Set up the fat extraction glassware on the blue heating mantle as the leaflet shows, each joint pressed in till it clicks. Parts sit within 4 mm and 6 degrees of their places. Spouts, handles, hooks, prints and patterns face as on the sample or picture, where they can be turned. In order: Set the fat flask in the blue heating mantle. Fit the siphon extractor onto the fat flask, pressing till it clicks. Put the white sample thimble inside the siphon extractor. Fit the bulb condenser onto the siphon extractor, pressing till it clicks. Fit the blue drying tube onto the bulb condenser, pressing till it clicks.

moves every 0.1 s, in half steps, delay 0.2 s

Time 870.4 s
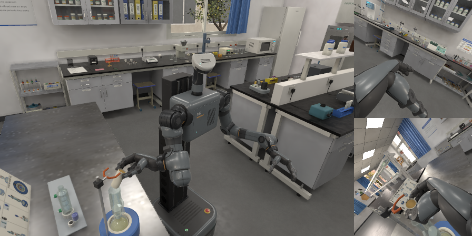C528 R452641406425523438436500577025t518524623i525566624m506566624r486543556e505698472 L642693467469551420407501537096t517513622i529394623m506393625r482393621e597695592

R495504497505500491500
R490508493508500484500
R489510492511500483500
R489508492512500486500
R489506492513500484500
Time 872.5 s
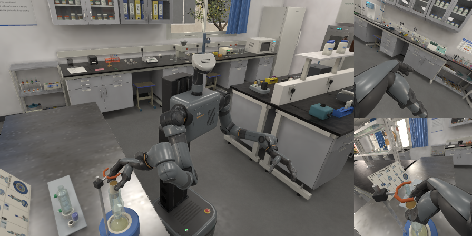C528 R446649400447572455436501577030t517522624i525569625m506569625r486543556e516684449 L642693467469551420407501537096t517513622i529394623m506393625r482393621e597695592

Rr500499505
Rr500499505
Rr500499505
Rr500499504
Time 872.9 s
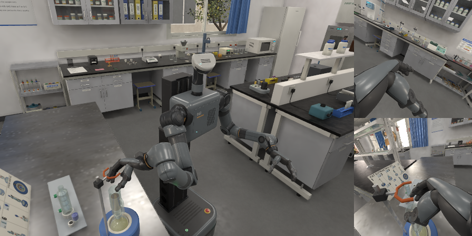C528 R446649400447572455436501577043t517517623i526577625m506577625r487541562e516684449 L642693467469551420407501537096t517513622i529394623m506393625r482393621e597695592

Rr500499503
hold
hold
R516484513
R532466529500498500500
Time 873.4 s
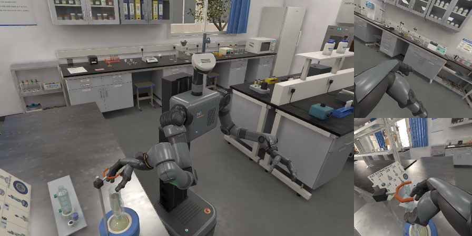C528 R446649400447572455436501577044t517516623i526577625m506577625r487540566e516684449 L642693467469551420407501537096t517513622i529394623m506393625r482393621e597695592

R537452536500488500500
R533444536500476500500
R521448525498468499500
R508458511497464501500
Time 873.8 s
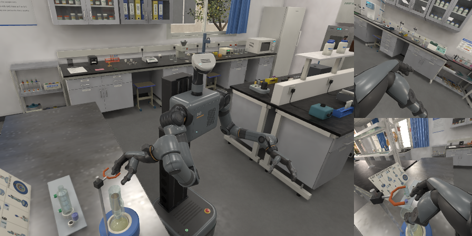C528 R452641406450572452431501572044t517516623i526577625m506577625r487540566e520682448 L642693467469551420407501537096t517513622i529394623m506393625r482393621e597695592

R499462502499462502500
R494462494500462500500e520466475
R491464491500462500500e534452470
R488466489499462502500e540442472
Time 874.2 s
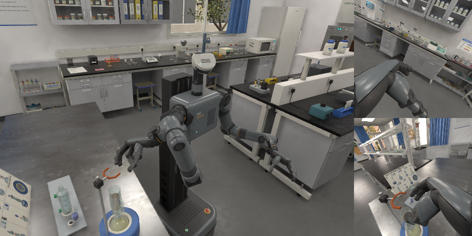C528 R454630407468572438412502547044t517516623i526577625m506577625r487540566e523676444 L642693467469551420407501537096t517513622i529394623m506393625r482393621e597695592

R487466486497464501500e535436469
R485468485498464499500e515436463
R483470482500462500500
R481470481499462502500
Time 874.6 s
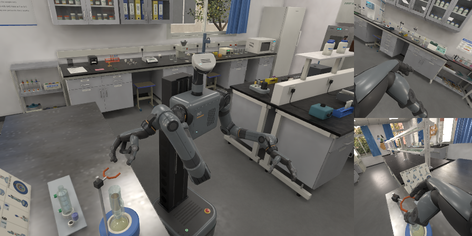C528 R453624404485571431403503523044t517516623i526577625m506577625r487540566e529662436 L642693467469551420407501537096t517513622i529394623m506393625r482393621e597695592

R481470481497464501500e503418465
R483470482498464499500e508406468
R484470480500462500500e503398472
R482470479499462502500e492398477
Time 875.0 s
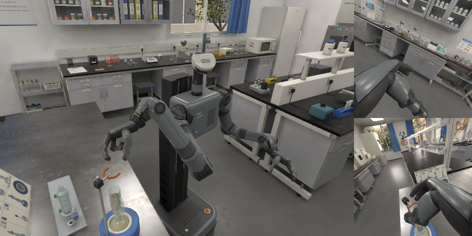C528 R449616399509570430400503491044t517516623i526577625m506577625r487540566e529645428 L642693467469551420407501537096t517513622i529394623m506393625r482393621e597695592

R480472478497464501500e492396485
R480474478498464499500e486388492
R481472476500464500500e479384500
R481472476499464502500e475386509
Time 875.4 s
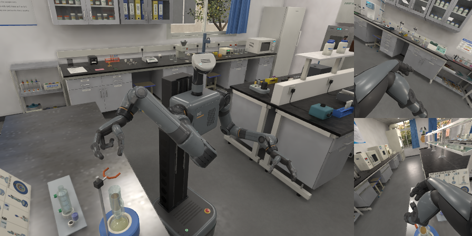C528 R446610394529570435407503462044t517516623i526577625m506577625r487540566e527621424 L642693467469551420407501537096t517513622i529394623m506393625r482393621e597695592

R480472478497464501500e466388516
R482472479498464499500e459394521
R483472477500462500500e452402526
R481472476500462500500e444414529
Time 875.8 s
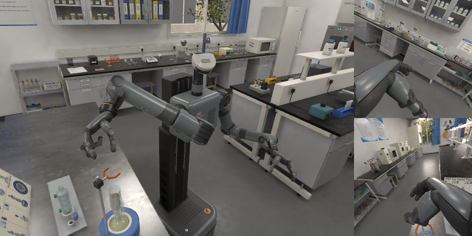C528 R443604390544569443420502440044t517516623i526577625m506577625r487540566e519596427 L642693467469551420407501537096t517513622i529394623m506393625r482393621e597695592

R481470476498464499500e436430527
R482466474497464501500e433440528
R478456470497468501500e430454526
R477450472498476499500e430464524
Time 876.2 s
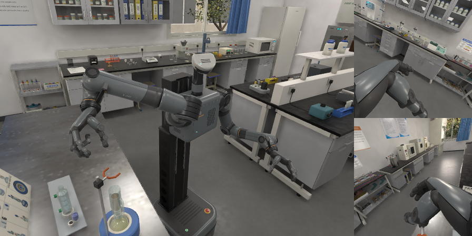C528 R439597385559569458441502420044t517516623i526577625m506577625r487540566e505579434 L642693467469551420407501537096t517513622i529394623m506393625r482393621e597695592

R484466483500488500500e458478519
hold
R503498499
R503498499498500499500
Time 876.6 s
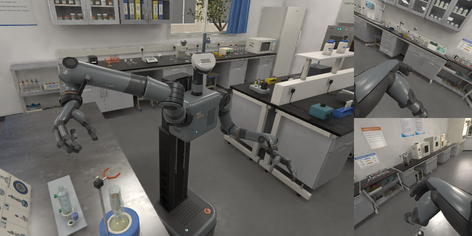C528 R435588381564569468453502412044t517516623i526577625m506577625r487540566e495574437 L641693467469551420407501537096t517513622i529394623m506393625r482393621e597695592

hold
R499502502500500500500 B500500499
R500500500 B497500491
B491500475
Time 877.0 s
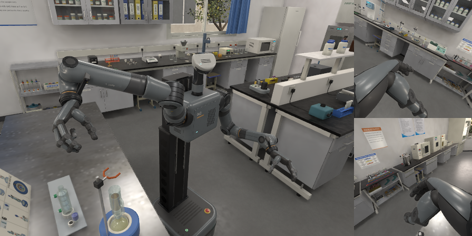C528 R436588381564569467453501412044t517516623i526577625m506577625r487540566e495574437 L641693467469551420407501537096t517513622i529394623m506393625r482393621e597695592

R495500504 L497498501 B486501456
L493496501 B481501442
R487502507 B479501436
L497498501 B478501436
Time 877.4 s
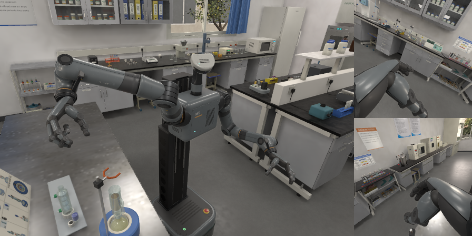C528 R419588392561569462445501416044t517516623i526577625m506577625r487540566e479574445 L631694459462551423411501545096t517513622i529394623m506393625r482393621e598695587

B479501439
B482501448
R503498499 B487501463
B493500480
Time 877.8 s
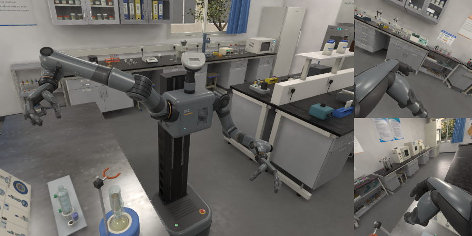C528 R384588423553569450430501428044t517516623i526577625m506577625r487540566e455574462 L606693447448551432421501561096t517513622i529394623m506393625r482393621e599695578

R506500492 L505502498
L507504499
hold
hold
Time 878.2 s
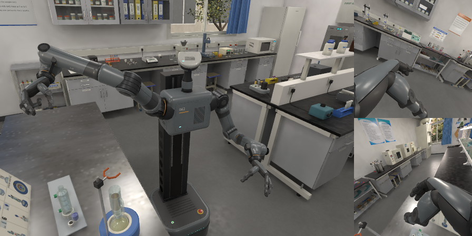C528 R376588432550569447427501432044t517516623i526577625m506577625r487540566e452574465 L599693445444551435425501566096t517513622i529394623m506393625r482393621e599695577

hold
hold
hold
hold
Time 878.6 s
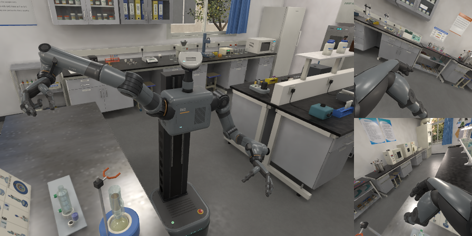C528 R376588431550569448427501432044t517516623i526577625m506577625r487540566e452574465 L599693445444551435424501565096t517513622i529394623m506393625r482393621e599695577

R506520485500498500500t500495500i500505500m500505500
R512544470500496500500t500490500i501510500m500511500
R517562455501490503500
R525574445501484503500t500494500
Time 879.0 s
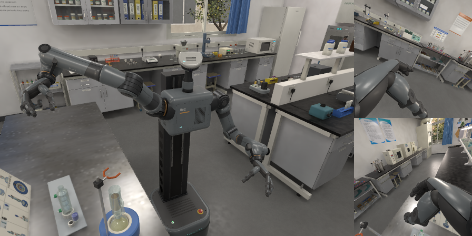C528 R378593428551569448428501431053t517512624i527582625m506582625r487540566e453576463 L600693445444551435424501565096t517513622i529394623m506393625r482393621e599695577

R529582441501480503500
R530584444501476503500
R532582444501476503500
R531584446501476503500e498526483
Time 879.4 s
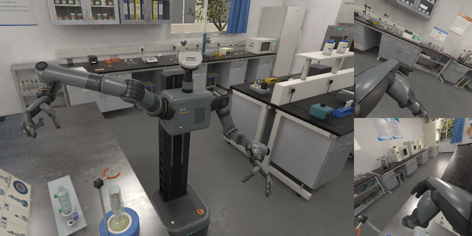C528 R384611416557570457439501421064t517506624i527587625m506588625r487540566e455582458 L600693445444551435424501565096t517513622i529394623m506393625r482393621e599695577

R526588451500474504500e490530485
R515594460500476504500e478538486
R497598476503476504500e460544490
R481598492503476504500
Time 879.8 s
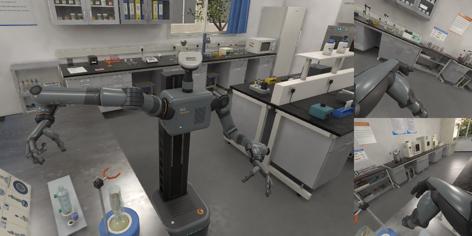C528 R390631405562572469456500410065t517506624i527587625m506588625r487540566e452589454 L600693445444551435424501565096t517513622i529394623m506393625r482393621e599695577

R463594514501476503500
R450584530500476504500
R442574541500476504500
R439570547501476503500
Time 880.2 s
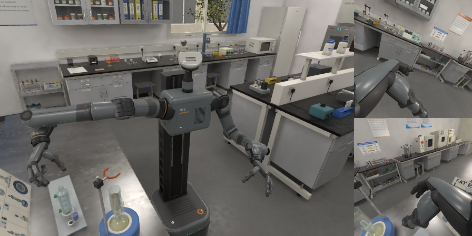C528 R385650407566573481472501404065t517506624i527587625m506588625r487540566e437602456 L600693445444551435424501565096t517513622i529394623m506393625r482393621e599695577

R445568548501478503500
R454568543500482504500
R476566532501488503500 L502500501
R498562521501494503500
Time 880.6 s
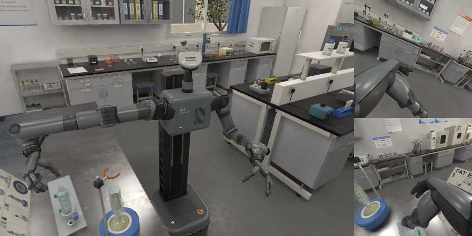C528 R371669418567574495491501400065t517506624i527587625m506588625r487540566e419616466 L599693445444551435424501566096t517513622i529394623m506393625r482393621e599695577

R508542511
R504516505
hold
hold
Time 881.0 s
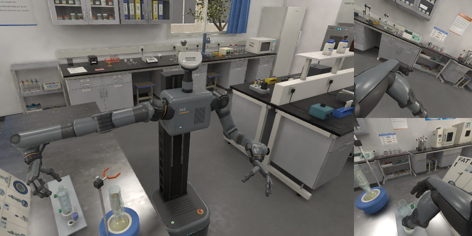C528 R371678421566575497494501400065t517506624i527587625m506588625r487540566e418621466 L600693445444551435424501565096t517513622i529394623m506393625r482393621e599695577

R510512498
R521526500
R526530498
R526528498t500504500i500498500m500497500
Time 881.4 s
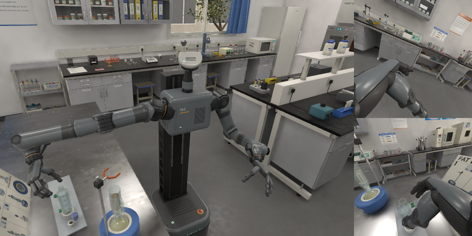C528 R373681422566575496494501400065t517506624i527587625m506588625r487540566e420621464 L600693445444551435424501565096t517513622i529394623m506393625r482393621e599695577

R521524500i500499500m500498500
R512518502501500498500t500514500i500495500m500494500r500500498
R506508501t500501500i500498500m500498500r500500501 L498500499
Rt500508500i500496500m500495500r500500499
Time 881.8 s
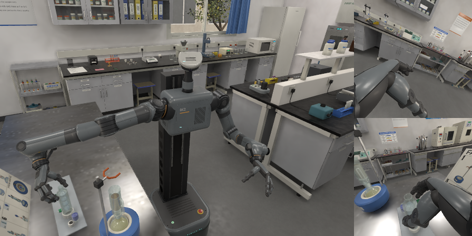C528 R377686421566575496494501400059t517510624i527586625m506586625r487540566e423622461 L600693445444551435424501565096t517513622i529394623m506393625r482393621e599695577

Rt500495500i500500499m500501500r500500501 L500500500
Rt500501500i500498500m500498500
Rt500503500i500495500m500495500
Rt500504500m500495500
Rt500504500i500495500m500495500
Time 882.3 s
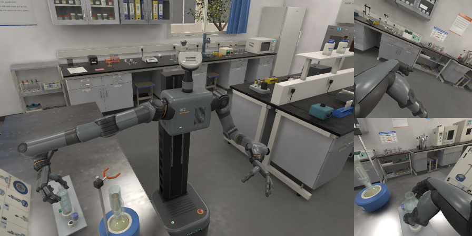C528 R378686421567574497494501400049t517515624i527581625m506580625r487540566e423623461 L600693445444551435424501565096t517513622i529394623m506393625r482393621e599695577

Rt500504500i500495500m500495500
Ri500495500m500495500
R503500499t500504500i500495500m500495500 L502500501
Rt500506499i500497499m500497499
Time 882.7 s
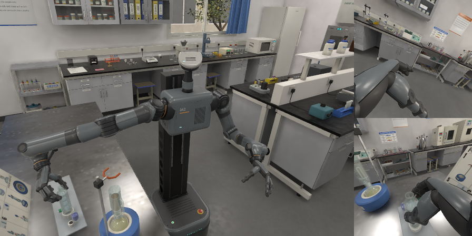C528 R378686421567574497494501400040t517519624i526575625m506575625r487540567e423623461 L599693445444551435424501565096t517513622i529394623m506393625r482393621e599695577

R500500500t502521495i499491498m500492497r500501498
Rt503533490i499485497m500486495r500500497
Rt504535488i499483496m500484494r500500497
Rt504536488i498480495m500482494r500500497
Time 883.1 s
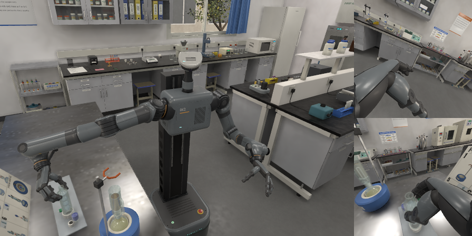C528 R378686421567574497494501400036t517521624i526574624m506573624r487541565e423623461 L600693445444551435424501565096t517513622i529394623m506393625r482393621e599695577

Rr500500497
Rr500500497
Rt504536487r500500497
R500496500
R500474500r500501497
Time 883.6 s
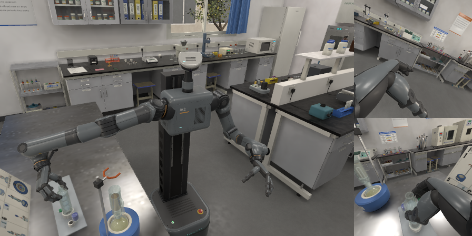C528 R378686421567574497494501400035t516521624i526573625m506572624r487540561e423623461 L600693445444551435424501565096t517513622i529394623m506393625r482393621e599695577

R500448500
R498430490498506499500 L500500500
R496424473498512499500r500501499
R493444442500520500500
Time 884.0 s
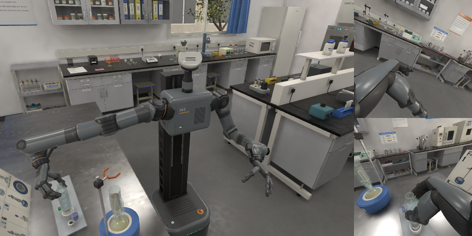C528 R378679421567574496493501400035t516521623i526573625m506573624r487541557e425617460 L600693445444551435424501565096t517513622i529394623m506393625r482393621e599695577

R490470417500528500500 L502500501
R488484416500534500500
R489490426500536500500
R490492434498538499500
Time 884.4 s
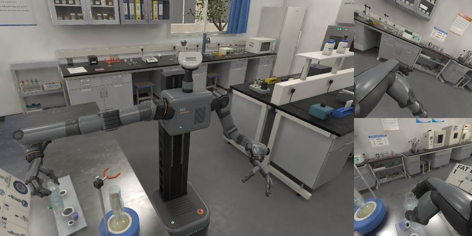C528 R376668406565575485476501403035t516521623i526573625m506573624r487542557e429613457 L600693445444551435424501565096t517513622i529394623m506393625r482393621e599695577

R491494436500538500500 L499500502
R493496437500538500500
R493496437500538500500e537490481
R491496436500538500500
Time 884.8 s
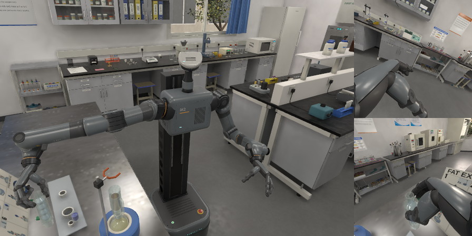C528 R374666391558575467450501413035t516521623i526573625m506573624r487542557e436612453 L600693445444551435424501565096t517513622i529394623m506393625r482393621e599695577

R494494435499538502500
R498494436499538502500t506536487r500501500
R504494437500538500500
R518494462500538500500
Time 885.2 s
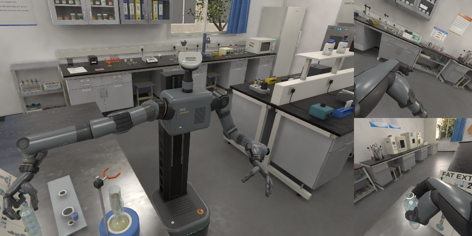C528 R372665376546575452428500431035t516521623i526573625m506573624r487542557e445612449 L599693445444551435424501565096t517513622i529394623m506393625r482393621e599695577

R534492496500538500500e588478479 L502498501
R540490531500538500500e602468487
R539494555502538501500e599470494 L502500501
R534498564502538501500e592472502
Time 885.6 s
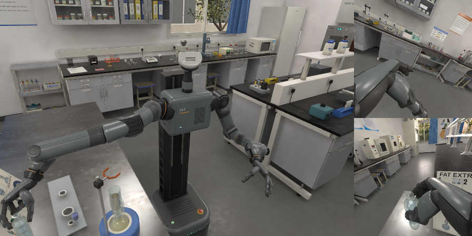C528 R376663370531574441411500454035t517521624i526573625m506573624r486543557e462608445 L599693445444551435424501565096t517513622i529394623m506393625r482393621e599695577

R531500564500536500500
R531500564501536498500
R533500565503536499500
R533500565503536499500
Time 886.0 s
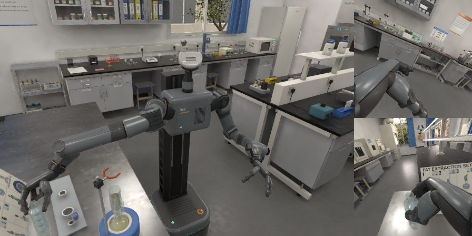C528 R383662385510574433401500485035t517521624i526573625m506573624r486543557e482603446 L599693445444551435424501565096t517513622i529394623m506393625r482393621e599695577

R531502564503536499500
R531500562503536499500 L501498503
R531496562501538498500
R531494562500538500500
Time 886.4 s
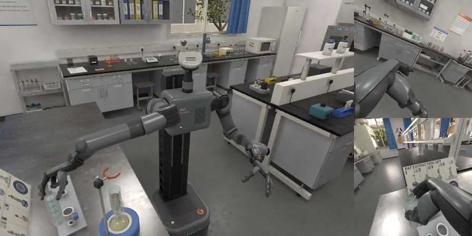C528 R388661398493574433400500510035t517521624i526573625m506573624r486543557e498601451 L600693445444551435424501565096t517513622i529394623m506393625r482393621e599695577

R531490562502536501500
R530490559503536499500
R527486560503538499500
R525484559503538499500e548556530
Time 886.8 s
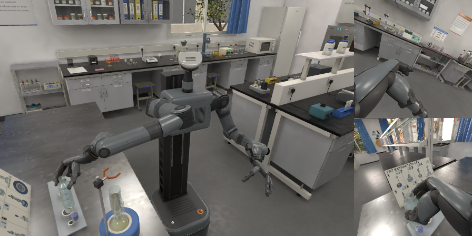C528 R394658411475574437407500537035t517521624i526573625m506573624r486543557e514612457 L600693445444551435424501565096t517513622i529394623m506393625r482393621e599695578

R525480559503538499500
R523474558500538500500 L498500499
R522472557502538501500
R521470554503538499500e512548516 L500500500
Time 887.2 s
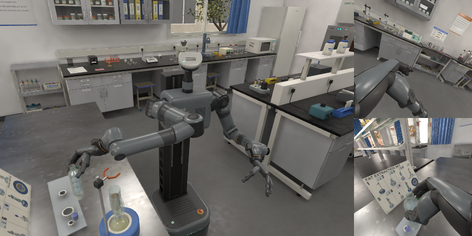C528 R400654425459574447421500562035t517521624i526573625m506573624r486543557e523623463 L600693445444551435424501565096t517513622i529394623m506393625r482393621e599696577

R520466552501538498500e503550506 Le499498502
R519464549501538498500
R517460548503538499500
R517454545503538499500
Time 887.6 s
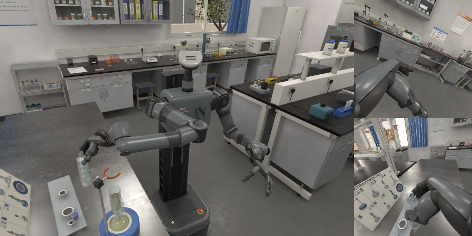C528 R404646437445574460442501581035t517521624i526573625m506573624r486543557e525632466 L599694445444551435424501565096t517513622i529394623m506393625r482393621e599695577

R516454542503538499500e485504485
R514446542503538499500e476516478
R513438543503536499500e462522469
R511428547501534498500e455522462
